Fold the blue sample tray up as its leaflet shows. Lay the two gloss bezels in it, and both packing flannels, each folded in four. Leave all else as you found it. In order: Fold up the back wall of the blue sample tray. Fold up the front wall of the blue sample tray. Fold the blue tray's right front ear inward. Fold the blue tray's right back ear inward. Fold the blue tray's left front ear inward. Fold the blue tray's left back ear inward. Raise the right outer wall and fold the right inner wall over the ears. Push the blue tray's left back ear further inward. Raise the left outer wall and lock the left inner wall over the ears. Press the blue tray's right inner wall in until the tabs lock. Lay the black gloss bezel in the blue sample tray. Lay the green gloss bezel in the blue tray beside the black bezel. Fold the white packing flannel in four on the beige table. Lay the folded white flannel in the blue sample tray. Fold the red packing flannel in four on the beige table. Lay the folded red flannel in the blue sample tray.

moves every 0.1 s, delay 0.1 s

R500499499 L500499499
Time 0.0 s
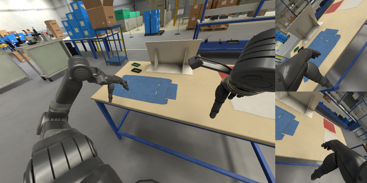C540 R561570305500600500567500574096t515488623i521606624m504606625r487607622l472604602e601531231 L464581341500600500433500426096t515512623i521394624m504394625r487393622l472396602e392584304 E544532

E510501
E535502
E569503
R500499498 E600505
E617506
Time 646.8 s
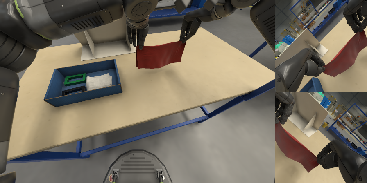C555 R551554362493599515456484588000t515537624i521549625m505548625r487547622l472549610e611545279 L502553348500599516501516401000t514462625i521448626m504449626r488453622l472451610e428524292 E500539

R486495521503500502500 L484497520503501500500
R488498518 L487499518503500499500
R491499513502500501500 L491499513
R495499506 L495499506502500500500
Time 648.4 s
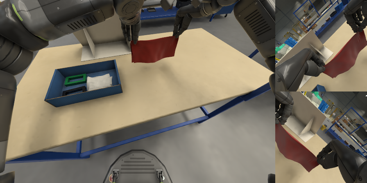C555 R545552371491598519456479587000t515537624i521549625m505548625r487547622l472549610e603544285 L496552357500598521500521402000t514462625i521448626m504449626r488453622l472451610e424526292 E500539

hold
hold
hold
hold
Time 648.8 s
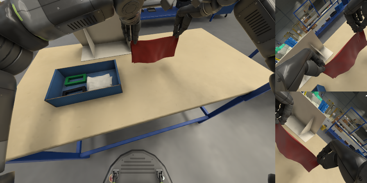C555 R545552371491598519456479587000t515537624i521549625m505548625r487547622l472549610e604544285 L496552357500598521500521402000t514462625i521448626m504449626r488453622l472451610e424526292 E500539

R499505498 L499505499
R500511498502499501500 L499511498502500500500
R501517497503499502500 L500517497503501500500
R501517496504500502500 L500517496504501499500
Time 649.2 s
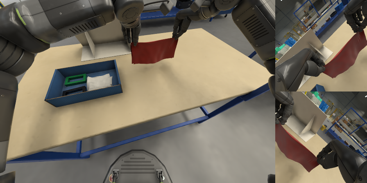C555 R546555371490597520456477587000t515537624i521549625m505548625r487547622l472549610e604545284 L496555357500597522500522403000t514462625i521448626m504449626r488453622l472451610e424527292 E500539

R502515492504500502500 L501515492504501499500e494505500
R502512488504500502500 L502512488504500500500e495504500
R504510483504499502500e517509485 L503509483505500500500e496503500
R505507480504499502500 L504508479505501500500
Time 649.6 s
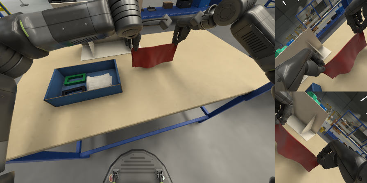C555 R546561368487596525456472585000t515537624i521549625m505548625r487547622l472549610e610550280 L497560354500596528499528404000t514462625i521448626m504449626r487453622l472451610e421529291 E500539

R505506478504499502500 L504507478504501500500
R504507478504500502500 L504507478504501500500
R504506480503500502500 L504505480504500500500
R505505480503500502500 L504505479504500500500
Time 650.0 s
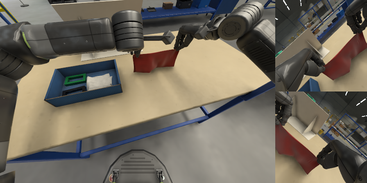C555 R548564361484594530457466583000t514537624i521549625m505548625r487547622l472549610e617553273 L499564347501594534498534406000t514462625i521448626m504449626r487453622l472451610e420531292 E500539

R505504479504499502500 L504505479504501500500
R504505479504499502500 L505506479504501499500e503501501
R504507480504499502500 L504507480504501499500e503501501
R504508481503500502500 L504508481504501500500e504502502
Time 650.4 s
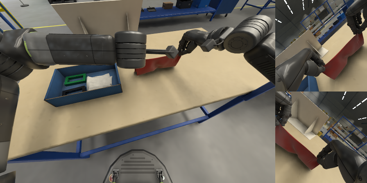C555 R551566353482592535457461581000t514537624i521548625m505548625r487547622l472549610e623556265 L501566339502592539497539408000t514462625i521448626m504449626r488453622l472451610e420531292 E500539

R504509481504500502500 L503509481504500500500e505505503
R504509482504500502500 L504510482504500500500e507504503
R504510482504500502500 L504510482504500500500
R504511482503500502500 L504511482505500500500
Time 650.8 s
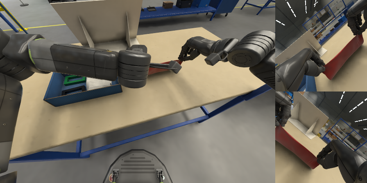C555 R552570346479589540458455579000t514537624i521548625m505548625r487547622l472549610e628558257 L503570332502590544497544410000t514462625i521448626m504449626r487453622l472451610e422532293 E500539

R504512482504500502500 L503512482505500500500
R504512483 L503513483504500500500
R503513484502499501500 L503513484
R503513485 L503513484501500500500
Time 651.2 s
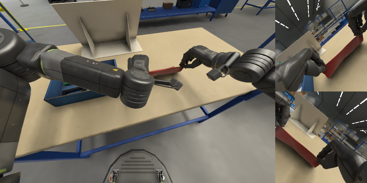C555 R554575340477587543459451577000t514537624i521548625m505548625r487547622l472549610e632559249 L505575326502587549497549413000t514462625i521448626m504449626r487453622l472451610e425534294 E500539

R503514485501500500500 L503513484
R503513484 L503513484e511506503
R503513484 L503513485e511505503
R503512485 L503513485
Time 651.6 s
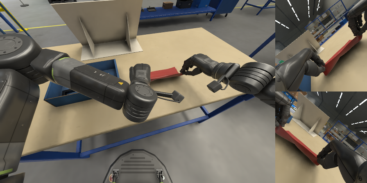C555 R556580335477586544459450576000t514537624i521548625m505548625r487547622l472549610e634559242 L507580321502587549497549413000t514462625i521448626m504449626r487453622l472451610e429538296 E500539

R503513485 L503513484
R503512485 L503512484
R504513484 L503512484
R503511484 L503512484
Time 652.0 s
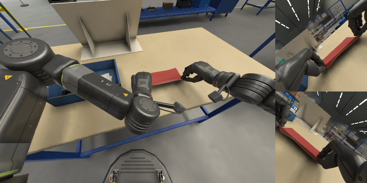C555 R557585329477586544459450576000t514537624i521548625m505548625r487547622l472549610e636557236 L508585315502587549497549413000t514462625i521448626m504449626r487453622l472451610e433540297 E500539

R502510486 L503510487
R502506490 L502507490
R501503494
L499500497
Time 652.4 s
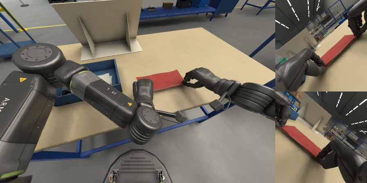C555 R559589325477586545459450576000t514537624i521548625m505548625r487547622l472549610e637556231 L509589311502587549497549413000t514462625i521448626m504449626r487453622l472451610e437544298 E500539

hold
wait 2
R499498499t504526489i498487494m500495497r500502500l500501500 L500498499t504472488i499516493m500507496r500498500l500498500
R499497498t502512495i499501499m500504499r500508500l499505500 L500497498t502487494i500504497m500498498r500491501l499492501
Rt501495499i500513500m500513500r499520502l499515501 Lt501505499i500488501m500488500r499484501l499485501
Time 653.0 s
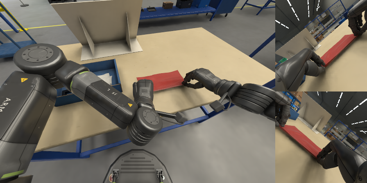C555 R559589324477587544459450576000t514538624i521549625m504549625r487548622l472550610e637555231 L509589310502587549497549413000t515462625i522448626m504448626r488452622l472450610e438544298 E500539

R500496497t501489500i500516500m500513500r500514500l500517500 L499497497t500512500i499485500m500486500r500481501l500484500
Rt501485502i500516500m500514501r501508499 L499497497t500515500i499485499m500488500r500489499l501491499
R500496497t500492501i500508500m500508501r501505499l501506499 L500496497t500508501i499494499m500494500r501495499l501494499
R499496498i500502500l500503499 L500496498t500502500i500499500m500499500l501496499
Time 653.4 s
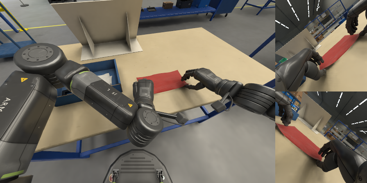C555 R559588324477587544459450576023t515528624i521567625m504565625r488564622l472567610e637555230 L509588310502587549497549413025t515473624i521433625m504433625r487434622l472434610e438544298 E500539

R499496497l500502500 L500496498r500499500
R500495497500496498500 L499494497499503500500e495492499
R500492496499493497500t500499500m500501500r500501500l500501500 L500490497498507501500t500501500i500499500m500499500r500499500l500499500
R501489495499489496500i500501500 L500486499497511502500
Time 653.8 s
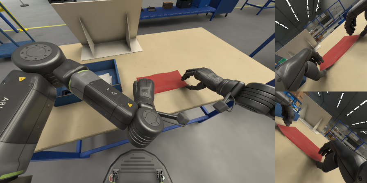C555 R559587323477587543457451575026t515526624i521567625m504567625r488567622l472570609e637554229 L510587309503587549495549413025t515473624i521433626m504433625r488433622l473430609e438543298 E500539

R500487495499488495500t500499500r500501500l500501500 L500484502496512502500r500499500l500499500
R499486496500487494500 L500484507495513502500t500501500m500499500
R497486497500486494500t500499500i500501500m500501500r500501500l500501500 L501485510495513502500t500501500i500499500m500499500r500499500l500499500
R495486497499486495500 L502488513495514503500r500499500l500499500
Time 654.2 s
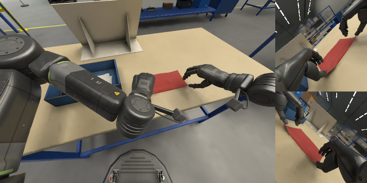C555 R559583322476589539442455568027t515526624i521568625m504568626r488568622l472571609e637553229 L510582311507590543479543412027t515474624i521432626m504432625r488431622l473430609e430538296 E500539

R494486497499486495500t500499500i500501500m500501500r500501500l500501500 L502490513495514503500t500501500i500499500m500499500r500499500l500499500e475492492
R491488498499486494500t500499500 L502491514496513502500t500501500r500499500l500499500e478492492
R490489499500486494500t500498500i500501500m500501500r500501500l500501500 L502491514496513502500t500502500i500499500m500499500r500499500l500499500e480495493
R488492499499486494500l500501500e496503520 L503493515496513502500m500499500l500499500e483498494
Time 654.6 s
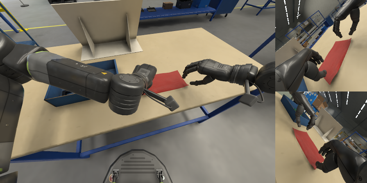C555 R557579321476591533427460556029t515525624i521569625m504569626r488570622l472572609e637554233 L512578316511593535462537415029t515475624i521431626m504431625r488430622l473428609e420535293 E500539

R487493499499486495500i500501500m500501500r500502499l500501500 L504494516495513502500i500499500m500499500r500499500l500498500
R486495499499486495500l500501500 L505494516495513502500m500499500l500499500
R486498499499487494500t500499500i500501500m500501500l500501500 L505496515495513502500t500501500i500499500m500499500r500499500l500499500
R486499500500487494500l500501500 L506497515496514502500r500499500
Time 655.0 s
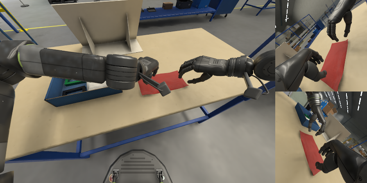C555 R553577321477593528416466542032t515523624i521570625m504570626r488571621l473573609e635555241 L514577322513596527446529421032t515477624i521430626m504430625r488429622l473427609e415534291 E500539

R486499500500487494500t500499500i500501500m500501500r500501500l500501500 L506498515496513502500t500501500i500499500m500499500r500499500l500499500
R486500499499486495500l500501500 L506499515496513502500t500501500i500499500r500499500
R486501499499486495500t500498500i500501500m500501500l500501500 L507500515495513502500t500502500i500499500m500499500r500499500l500499500
R486503499499486494500m500501500l500501500 L508501515495514502500i500499500m500499500l500499500
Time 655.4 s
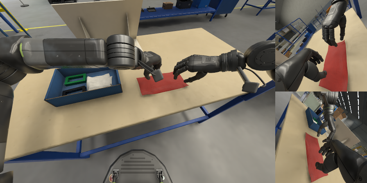C555 R548577320479595523407473526034t515523624i521571625m504571626r488572621l473574609e632557249 L516577328514597519432523430034t515478624i521429626m504429625r488428622l473426609e414534291 E500539

R486503499499487494500i500501500m500502500r500501500l500501500 L509502514496513503500i500499500m500499500r500499500l500498500
R487503499499487494500l500501500 L509502512496513503500m500499500l500499500
R487504498499487495500 L510503511496513502500
R487505498500486494500 L510505511495514502500
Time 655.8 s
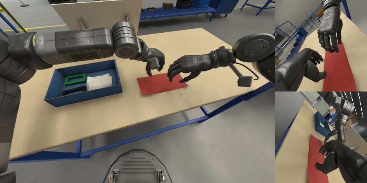C555 R543579320483597519402481509037t515521624i521572625m504573626r488573621l473575609e627559258 L520578333513599510420516442036t515479624i521428626m504427625r487427622l473425609e418535292 E500539

R487506498500486494500 L510506511496514502500
R487505499499487494500 L510507510496513502500
R488506499499487495500 L510508509496513503500e522511507
R488506498499487495500e485499520 L511509507496513503500
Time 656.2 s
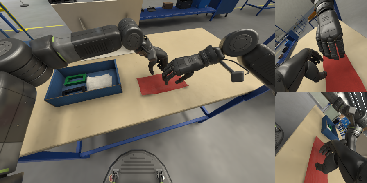C555 R539582319487598515401488491037t515521624i521572625m504573626r488573621l473575609e622560266 L524581337511599501411511456037t515479624i521428626m504427625r487427622l473425609e424540295 E500539

R489507498499487495500 L511509505496513503500
R490505498500489495500 L509507503497511502500
R492504498500491496500 L506506501497508501500
R496502499
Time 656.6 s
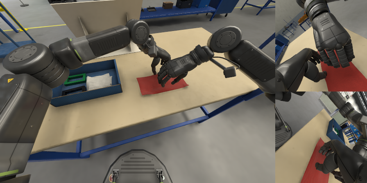C555 R535584319491599513403494475037t515521624i521572625m504573626r488573621l473575609e617559272 L528584339507600494405505470037t515479624i521428626m504427625r487427622l473425609e433543297 E500539

hold
hold
hold
L500499499
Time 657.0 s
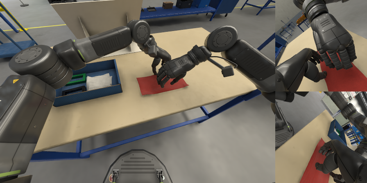C555 R535585319492599512404495473037t515521624i521572625m504573626r488573621l473575609e615560274 L529585339507600493404505472037t515479624i521428626m504427625r487427622l473425609e435545297 E500539

R499500499 L500501499500501500500
R499503498 L500504499
R499505497500500499500 L500506499
R498507497 L500507499500500501500
R498506497 L500507499
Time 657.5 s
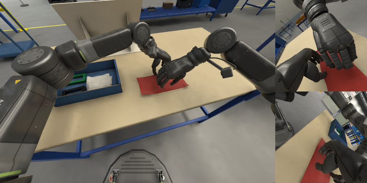C555 R535586318492599512404496473037t515521624i521572625m504573626r488573621l473575609e616560273 L529586339507600493404505473037t515479624i521428626m504427625r487427622l473425609e435546297 E500539

R499506497 L500507499
R499504497 L500505499
R499502498 L499502499
hold
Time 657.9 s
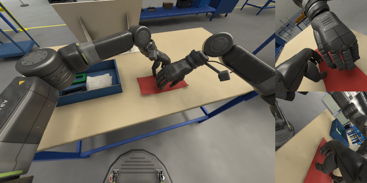C555 R534589318492599512404496473037t515521624i521572625m504573626r488573621l473575609e616561273 L529589339506600493404504473037t515479624i521428626m504427625r487427622l473425609e436547298 E500539

hold
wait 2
R499500499 L499500499
R499502499 L499502498
R499503500 L499503498
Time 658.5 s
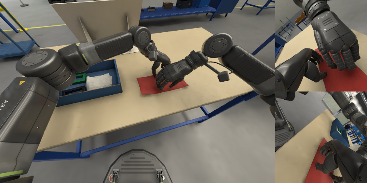C555 R534589318492599512404496473037t515521624i521572625m504573626r488573621l473575609e616561273 L529589339506600493404504473037t515479624i521428626m504427625r487427622l473425609e436547298 E500539

R499503500 L500503499
R499502500 L500503499
R499502499 L500504499
R499503500
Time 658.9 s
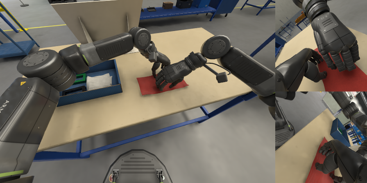C555 R534591318492599512404496473037t515521624i521572625m504573626r488573621l473575609e616562273 L529590339506600493404504473037t515480624i521428626m504427625r487427622l473425609e436548298 E500539

L499504499
Rt501500501 Lt501500501
Rt500501501i500497500m500496500r500498500l500497500 Lt501498501i500504500m500503500r500503500l500503500
R499502499t500504501i500495500m500494500r500496500l500495500 Lt501496500i500506499m500505500r500506500l500505500
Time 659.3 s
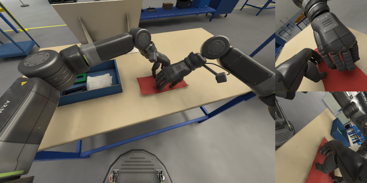C555 R534591318493599513404496473037t515521624i521572625m504573626r488573621l473575609e616562273 L529591339506600493404504473037t514479624i521428626m504427625r487427622l473425609e436548298 E500539

Rt500505500i500495500m500494500r500496500 L499503499t501495500i500506500m500505500l500505500
Rt500506500i500495500m500494500r500496500l500495500 Lt501494500i500505500m500505500r500506500l500505500
R499501500t501506500i500495500m500494500r500496500l500495500 Li500504500m500505500r500506500l500505500
Rt501505500i500495500m500494500r500496500l500495500 Lt500495500i500506500m500505500r500506500l500505500
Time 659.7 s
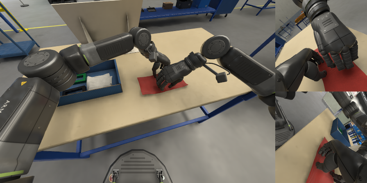C555 R534591318493599513404497473026t514525625i521566626m504565626r488568621l473569609e616562273 L529590339506600493404503473027t515476625i521435626m504433625r487434622l472431609e437548298 E500539

Rt501506500i500494500m500494500r500496500l500495500 Lt500494500i500505500m500505500r500506500l500505500
Rt501506500i500494500m500494500r500496500l500495500 L499502499t500494500i500505500m500505500r500506500l500505500
R499502499t501506500i500494500m500494500r500496500l500495500 Lt500494500i500506500m500505500r500506500l500505500
Rt501506500i500494500m500494500r500496500l500495500 Lt500493500i500506500m500505500r500506500l500505500
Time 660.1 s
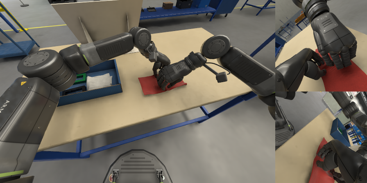C555 R534590318493599512404496473013t514530625i521559626m504557626r488563621l473562609e616562273 L529590339506600493404504473016t515472625i521441626m504439625r487442622l472438609e436548298 E500539

Rt501507499i499493499m500494499r500496500l500495500 L499503499t500493500i500506500m500506500r500506500l500505500
R499502499t501508499i499493499m500494499r500496500l500495500 Lt500492499i500506499m500506499r500506500l500505500
Rt501507500i500494500m500495500r500496500l500495500 Lt500492499i500507499m500506500r500506499l500505500
Rt501501500i500495499m500495500r500496500l500495500 Lt500496499i500506499m500506500l500505500
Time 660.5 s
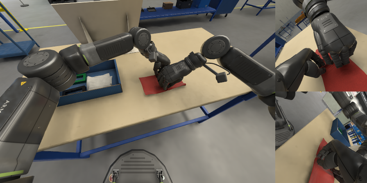C555 R534591318493599512404496473002t514535625i521553626m504551626r488558621l473556609e616562273 L529590339506600493404504473004t515466625i521448626m504445625r487450622l472444609e436548298 E500539

Rt502505499i500497499m500498499r500494500l500494500 Lm500506500l500505500
Rt503517495i499492497m500495497r500491500 Lt500496499i499501499r500501500l501504500
Rt504528490i499488495m501492496 Lt501484496i499506498m500503498
Rt505535485i498484493m501490495 Lt503474490i498511495m501505496
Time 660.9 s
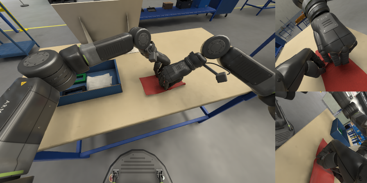C555 R534590318492599512404496473000t514534625i521550625m504550626r488550622l473550609e616562273 L530590339506600493404504473000t515466625i521452625m504450626r487453621l472450609e436548298 E500539

Lt504466486i498515493m501507496
L499503499t504468486
Li499517492
hold
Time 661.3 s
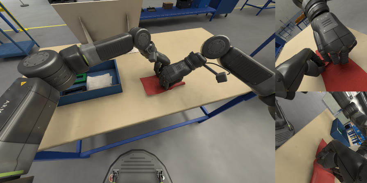C555 R534590318492599512404496473000t514536625i523549625m504550626r488548622l473549609e616562273 L529590339506600493404504473000t515462625i522450626m504451625r487453621l473451609e436548298 E500539

L499504499
hold
L499503499
hold
hold
R500503499
hold
R500502499
hold
L500504499
hold
hold
L499503499
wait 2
R499498499 L499498499
R499493499 L499493499
R499486499 L499487499
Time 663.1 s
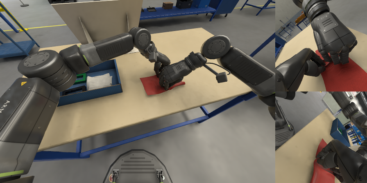C555 R534590318492599512404496473000t514536625i523549625m504550626r488548622l473549609e616562273 L529590339506600493404504473000t516461625i523450626m504451625r487453621l473451609e436548298 E500539

R499481499 L499482498
R499480498m501489495 L499480498
R499481499 L499481498
R499484499 L500484499
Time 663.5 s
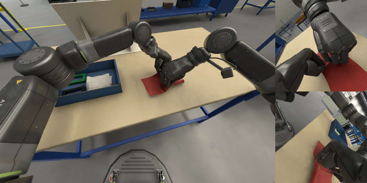C555 R534585318492599512404496473000t512537625i523548625m503550626r488547621l473549609e615560274 L529585339506600493404504473000t516461625i523449626m504452625r487453621l473451609e436545298 E500539

R499488500 L500488499
L499493500
hold
R499499499
